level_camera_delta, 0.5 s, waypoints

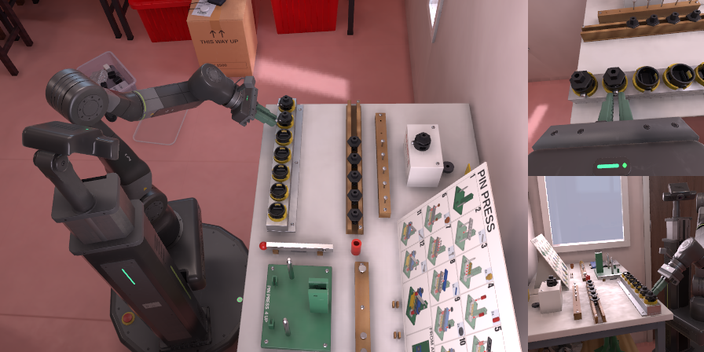R -98 1106 950, 71 71 -6, -9 0 -100, 9. Base. Camera 1155, -9 82 56, 99 11 0

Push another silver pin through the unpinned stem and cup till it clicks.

R498500500500500500515 B500500500
